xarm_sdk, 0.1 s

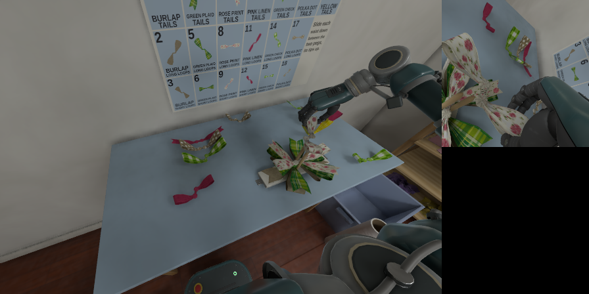R 439 -465 1058, 17 -6 -98, 30 95 0, 32, tips 15 22 124, 24 69 126, 6 68 125, -10 43 56, -22 42 51. Base. Head -17 49. Camera 126 -30 1407, 63 -19 -75, -30 -96 0
arm.set_servo_cartesian([438.6, -465.3, 1057.5, -179.9, 10.4, 162.4])
arm.set_gripper_position(283)
arm.move_thumb(14.5, 21.6, 124.3)
arm.move_index(23.7, 69.0, 125.7)
arm.move_middle(5.5, 68.0, 125.0)
arm.move_ring(-9.9, 42.7, 55.8)
arm.move_little(-21.8, 41.6, 50.7)
base.move(0.0, 0.0, 0.0)
head.move(-17.2, 48.7)

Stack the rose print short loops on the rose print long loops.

arm.set_servo_cartesian([436.4, -478.6, 1054.8, -179.6, 10.4, 162.4])
arm.set_gripper_position(151)
arm.move_thumb(17.1, 50.6, 115.3)
arm.move_index(21.8, 54.0, 121.5)
arm.move_middle(5.3, 54.4, 120.0)
arm.move_ring(-10.0, 43.0, 55.7)
arm.move_little(-21.1, 40.8, 51.1)
base.move(0.0, -0.2, 0.0)
